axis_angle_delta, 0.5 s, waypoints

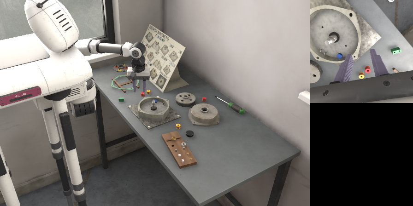R 578 91 119, 0 -1 -100, -82 57 -1, 38. Base. Camera -118 -1211 1065, 42 70 -57, 85 -52 0

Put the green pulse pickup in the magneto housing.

position: -5.3 9.3 -2.0; rotation: 0.00 0.03 1.00 4.6
base: 0.0 0.0 0.0
